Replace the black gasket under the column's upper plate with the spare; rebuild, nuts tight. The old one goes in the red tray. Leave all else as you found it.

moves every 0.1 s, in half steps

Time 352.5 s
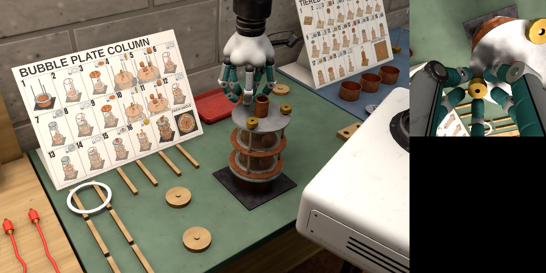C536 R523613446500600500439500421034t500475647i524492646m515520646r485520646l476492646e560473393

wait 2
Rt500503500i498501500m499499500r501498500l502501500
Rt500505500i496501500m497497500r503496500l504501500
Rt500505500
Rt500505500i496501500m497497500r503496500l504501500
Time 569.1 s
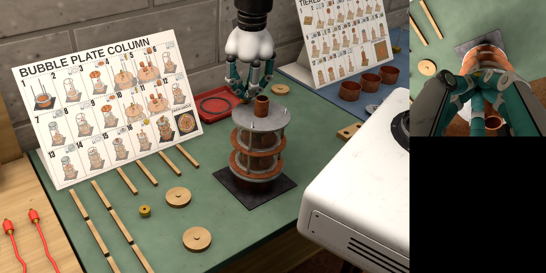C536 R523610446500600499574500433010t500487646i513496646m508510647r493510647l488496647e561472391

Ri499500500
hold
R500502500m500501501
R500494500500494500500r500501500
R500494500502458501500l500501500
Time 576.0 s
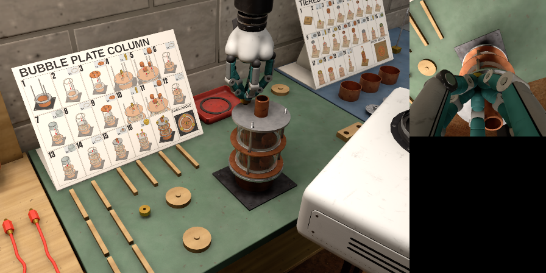C536 R523611446499600500574500433010t500487646i512496646m507510646r492511647l488497647e561472391

R500510500l501497500
hold
R501508498r500499500
R503500499i501499500
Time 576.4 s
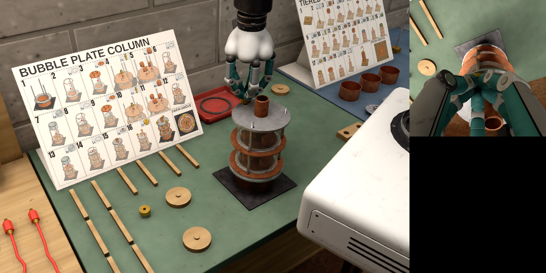C536 R523611446500600499574500433010t500487646i512496646m508510646r492511646l488496646e561472391

R502494501500488500500
R500492500500450500500l500501500
R501494498502414501500i500501500
R503498499502398501500m500499500
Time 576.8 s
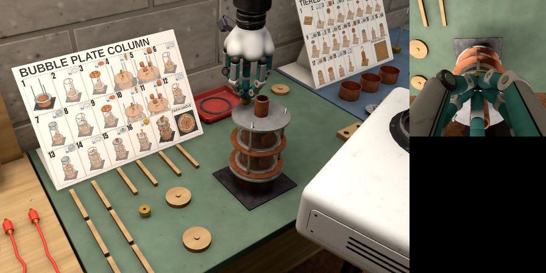C536 R522610446500600500596500472010t500487647i513496646m508511647r492510647l488496647e562472391

R503500499499396502500i499500500
R503500499499396502500
R503498499500394500500
R503498499500394500500
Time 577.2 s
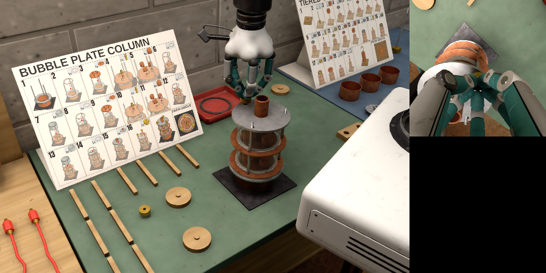C536 R522610446500600500587500549010t500487647i512496646m508510647r492510647l488496647e562472391

R503498499499396502500
R503500499499396502500
R503500499500396500500
R503500499500396500500
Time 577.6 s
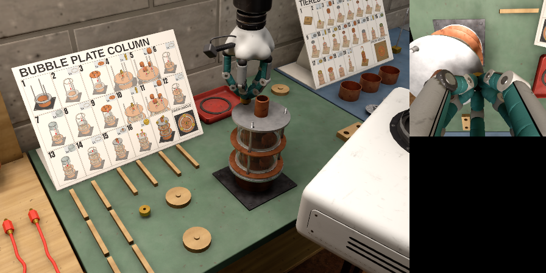C536 R523610446500600500536500593010t500487647i512496646m508510647r492510647l488496647e562472391

R502498501499396502500
R502498501499396502500
R503498499500396500500
R503498499502394501500
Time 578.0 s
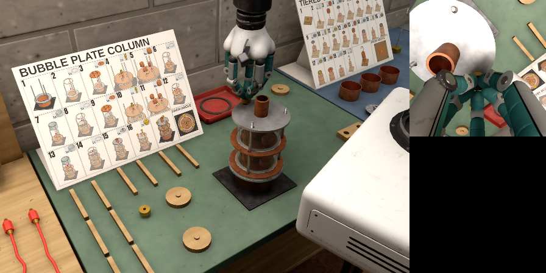C536 R523610446500600499459501591010t500487647i512496646m508510647r492510647l488496647e562472391

R503498499499394502500
R503500499499396502500
R503500499500396500500
R503498499500396500500
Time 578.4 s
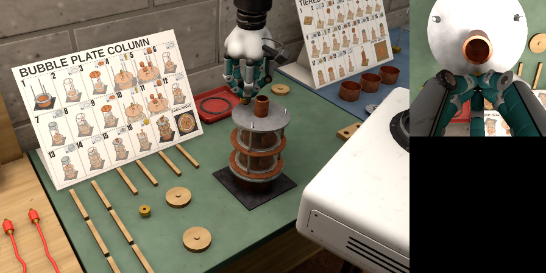C536 R523610446500600499403500525010t500487647i512496646m508510647r492510647l488496647e562472391

R501498498500396500500
R503498499501396503500
R503498499501394503500
R503498499500394500500
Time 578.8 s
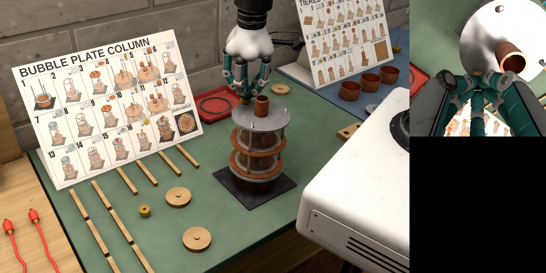C536 R523610446500600499414499448010t500487647i512496646m508510647r492510647l488496647e562472391

R503500499500396500500
R503500499500396500500
R503498499500396500500
R501498498499396502500
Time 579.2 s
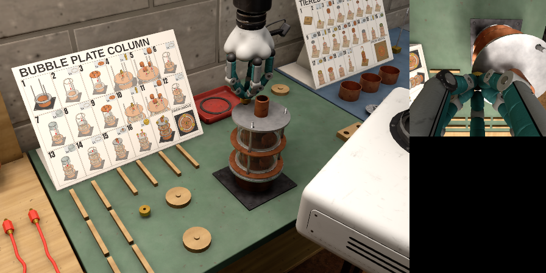C536 R523610446501600499467500406010t500487647i512496646m508510647r492510647l488496647e562472391

R503498499501396503500
R503500499502398501500
R503510499500430500500
R503524499500476500500
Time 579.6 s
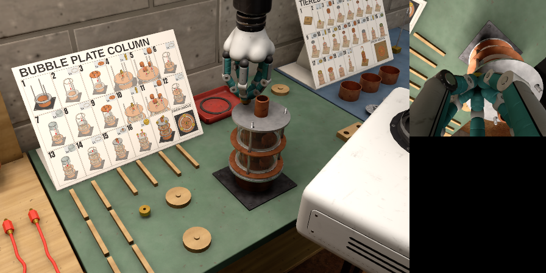C536 R523611446500600500536500407010t500487647i512496646m507510646r492510647l488496646e561472391

R502522501500532500500r501500500
R503522499500578500500
R503522499498600499500i500500501m500500501l500500501
R503522499498606499500
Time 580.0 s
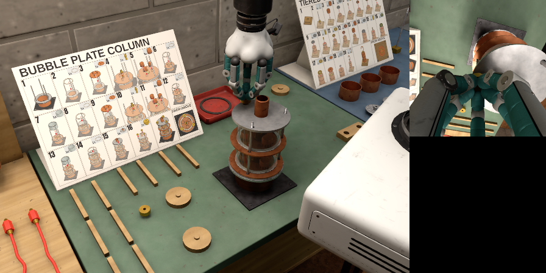C536 R523611446500600500481500402010t500487646i512496646m507510646r492511647l488496646e561472392

R503522499498608499500
R503522499498608499500
R503522499498608499500
R503522499498608499500m501501501
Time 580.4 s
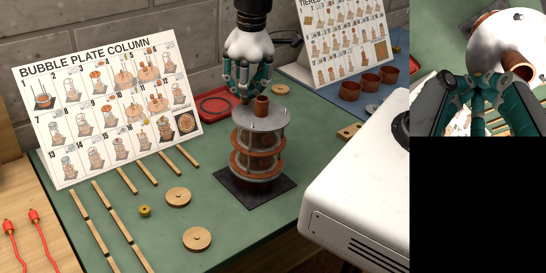C536 R523611446500600500422500437010t500487646i512496646m507510646r492511647l488496646e561472392

R503522499498608499500l499499501
R503522499498606499500
R501522498499606497500i501501501
R501522498499608497500
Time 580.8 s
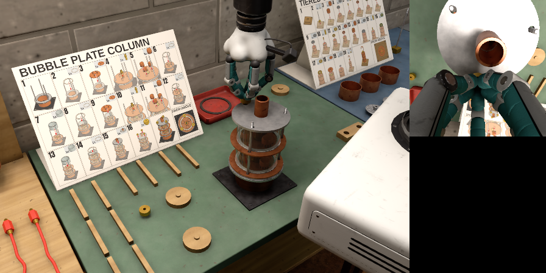C536 R522611447500600500402500521010t500487647i512495646m507510646r492511647l488496646e561472392

R503522499500608500500
R503522499500608500500i501501502m501502502l499499502
R503522499498608499500
R501522498498608499500
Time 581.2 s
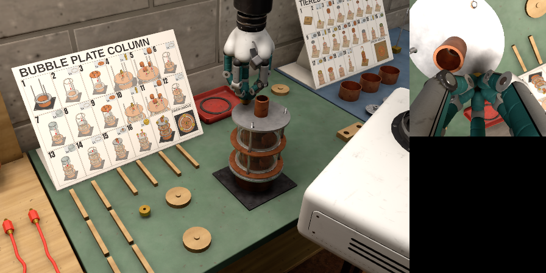C536 R523611447500600500438500579010t500487647i511496646m507510646r492511647l488496646e561472392

R501522498498608499500
R501522498498606499500i502501501
R503522499498606499500i503501501m502503501
R503522499500608500500
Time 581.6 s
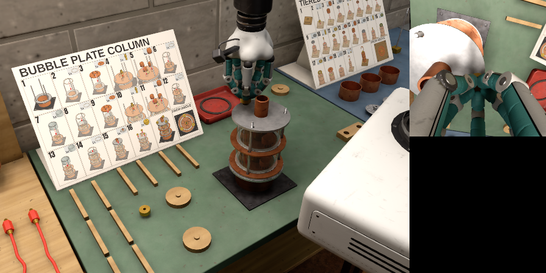C536 R523611446500600500522500598010t500487647i511495646m508509646r492511647l488497646e561472392

R501522498500608500500
R501522498498608499500i503502502m501503502r500499499l499497502
R500522500498608499500m500503502l499496502
R503522499498608499500i504503502l499494502
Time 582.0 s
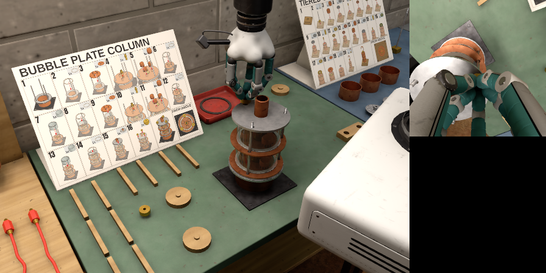C536 R522611446500600500579500561011t500487647i511495646m509509646r493513647l488500646e561472392

R503522499498608499500m499504502
R503522499498608499500i505504502
R503522499499608497500m498505502l499492502
R503522499499608497500i506505502
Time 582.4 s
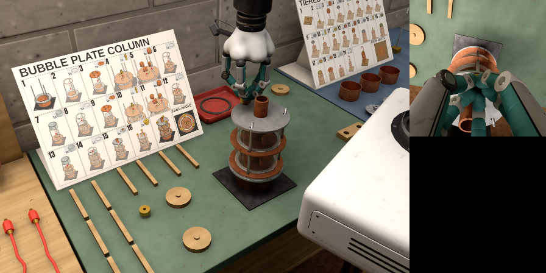C536 R522611447500600500597500477012t500486647i510493646m510509646r492513647l487502646e561472392

R504522497498608499500i507506502m497506502
R504522497500590500500i507506502l499490502
R502522496500548500500m496507502r499495499l499489502
R503522495498516499500i507506503m496508503r499495499
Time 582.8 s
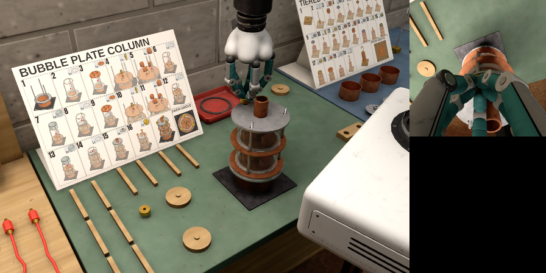C536 R522611447500600501575501434012t500486647i511495646m510508646r493515647l489497646e561472392

Ri508506503m495509503r499493499l497491503
hold
R503516495t500498500i512506503m497513503r496495498l493491503
R503502495t500494499i517504502m499518502r493498497l488490502
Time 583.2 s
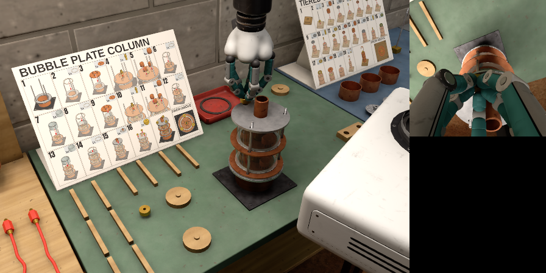C536 R523611447500600500574500433013t500484647i514497647m506511646r491512647l489493646e561472392

R500478496499498502500t500491499i520502501m504521501r490503497l482490501
R496444495499486502500t500492500i511495500m508515501r494509500l482493501
R483434484500464500500i501494499m507501499r497508501l493503499
R457458466500434500500i497495499m505494499l500506499
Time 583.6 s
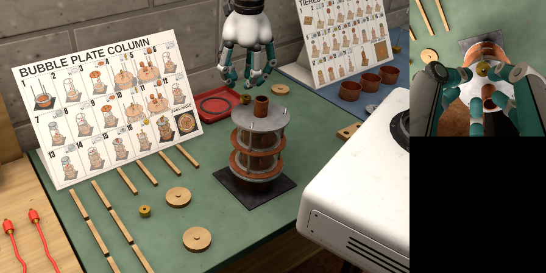C536 R519601444500600500586500449036t500476647i527494647m514526647r485518646l473487647e565469385

R436494453500416500500t500499500i496497499m502493499r501503501l503506499
R431530450499410502500
R433554451499410502500l502502500
R433562451499410502500
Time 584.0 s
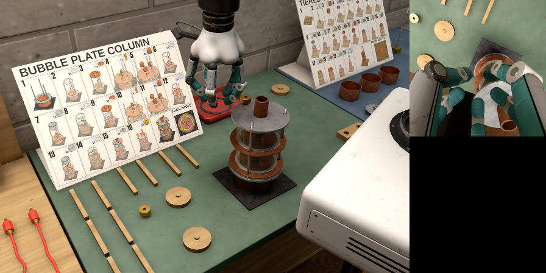C536 R504608433501600500599500515034t500475647i524492647m515521647r486521647l476492646e557471385

R433564451499408502500
R435562452499408502500
R435562452499410502500
R435562452499410502500
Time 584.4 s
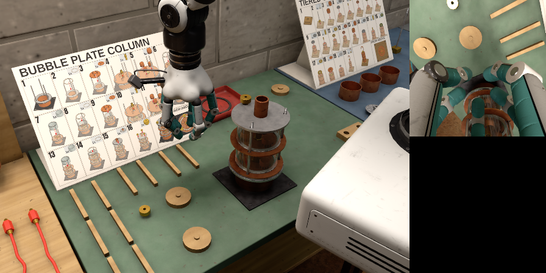C536 R489622423501600500566499575034t500475647i524492647m515520647r486521647l476492647e543478388

R436562451499410502500
R435562452498410504500
R436560453498410504500
R438558454499412502500
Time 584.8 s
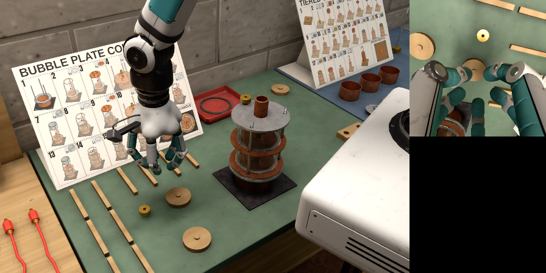C536 R474636412501600500503500600034t500475647i524492647m515520647r486521647l476492647e528488388

R446550461499426502500
R461538471499452502500
R478522482501474503500
R492508494
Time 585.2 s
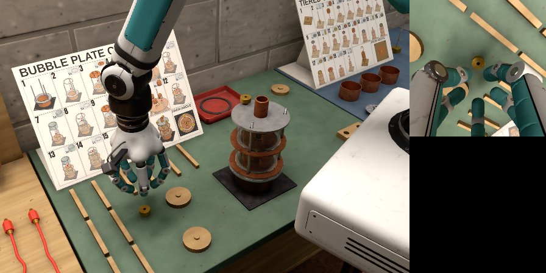C536 R466643407501600500472500596034t500475647i524492647m515520647r486521647l476492647e519496386

R501500498499498502500
hold
hold
R503514499
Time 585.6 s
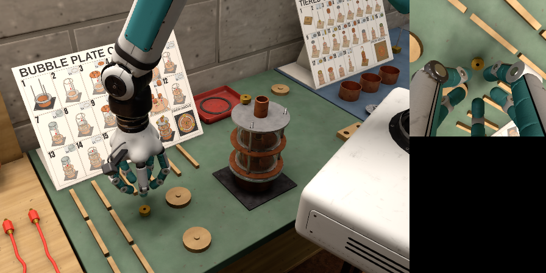C536 R466643406500600500471500596034t500475647i524492647m515520647r486521647l476492647e519496386

R503532499
R503552499
R503564499
R504562500
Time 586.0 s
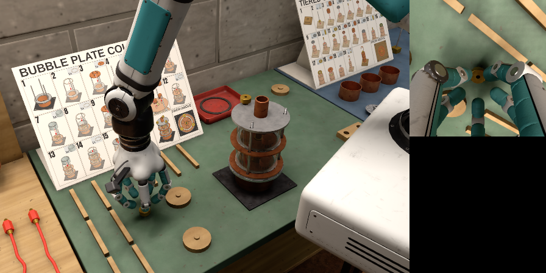C536 R466654406500600500471501596034t500475647i524492647m515520647r486521647l476492647e514503388

R503548499
R502534501
R504522500
R502510501
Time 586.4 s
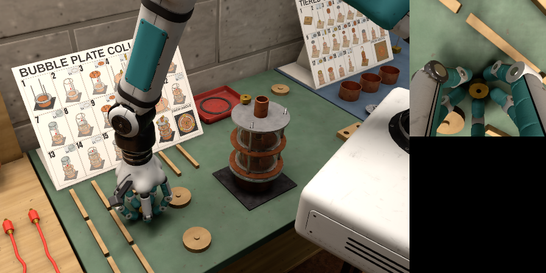C536 R466663406500600500471501596034t500475647i524492647m515520647r486521647l476492647e510509389

R502502501
hold
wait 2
Rt500504500i497501500m498497500r502497500l503501500
Rt500505500i495502500m497496500r502496500l505501500
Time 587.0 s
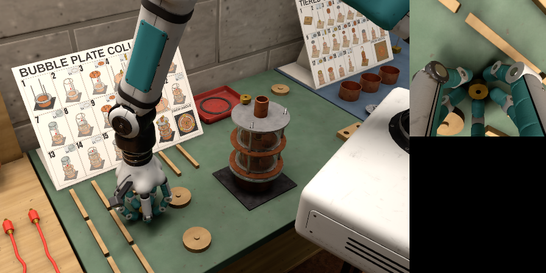C536 R466663406500600500471500596031t500477647i523492647m514519647r486520647l477493647e510510389

Rt500505500m497496500r503496500
Rt500505500i495502500m497496500r503496500l505502500
Rt500505500i495502500m497496500r503496500l505502500
Rt500505500i495502500m497495500r503495500l505502500
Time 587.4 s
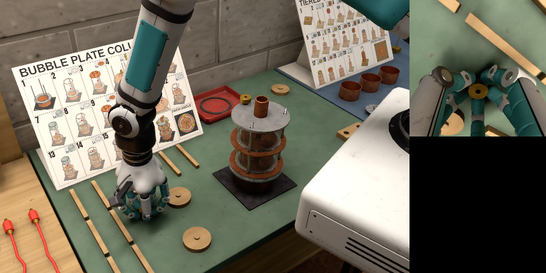C536 R466663406500600500471500596023t500482647i518494647m511516647r488516648l482494647e510510389

Rt500502499i497501499m498498499r502497499l502501499
Rt500505497i493502496m495494496r505493496l507502496
Rt500507495i490503493m494491493r507491493l510503493
Ri490503494r506491494l509503494
Ri491503495m494492495
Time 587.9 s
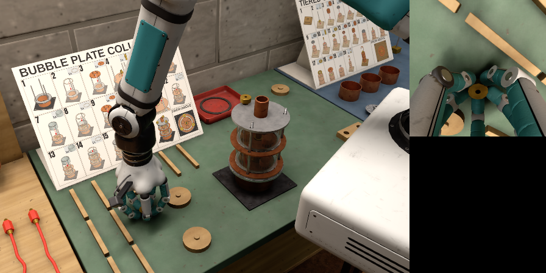C536 R466663406500600500471500596021t500482647i517494646m511515646r489515647l483494646e510510389

Rr505492495l508504496
Rm495493496
hold
hold
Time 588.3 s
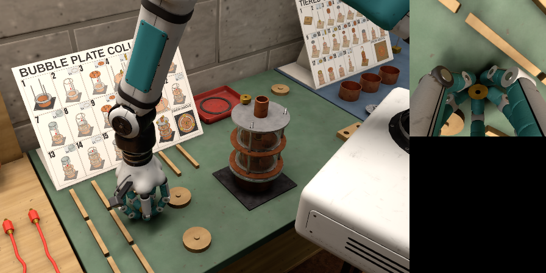C536 R466663406500600500471500596021t500482646i517494646m511515647r489515647l483494646e510510389

R502488501
R502476501
R503452499
R503430499
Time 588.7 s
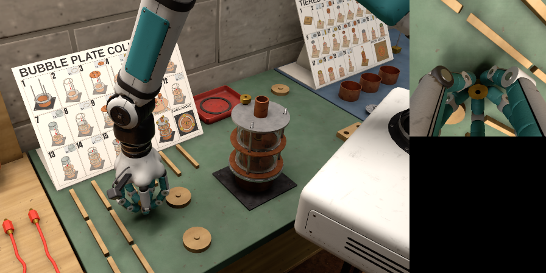C536 R466656406500600500471500596021t500482646i517494646m511515647r489515647l483494646e512506389

R503408499
R504396502500498500500
R511392506500480500500
R522394509500456500500
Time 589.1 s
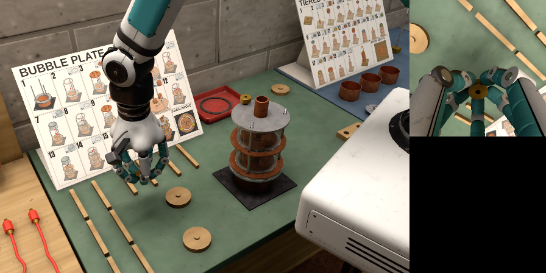C536 R467634407499600500461500592021t500482646i517494646m511515647r489515647l483494646e523491385

R542404515500436500500
R562416523498424499500
R581434531499418497500
R592450535501418498500
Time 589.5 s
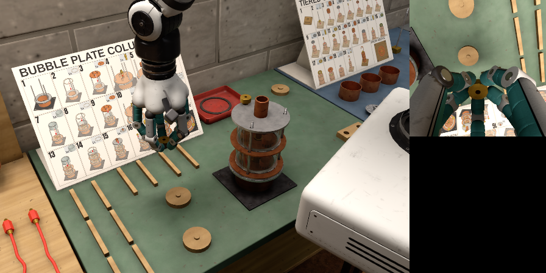C536 R482617412500600500417500556021t500482646i517494646m511515647r489515647l483494646e539478382

R596460537500418500500
R598462538500418500500
R596464537500418500500t500506497i491502496m495492495r506492495
R594466536501420498500
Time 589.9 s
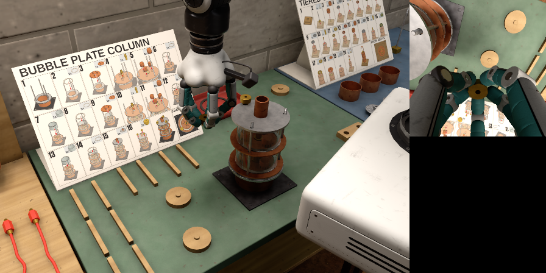C536 R500610419499600499400499504021t500482646i517494646m511515646r489515647l483494646e555471381

R592466535501422498500
R591466534501424498500
R591466534501424498500
R591466534501424498500
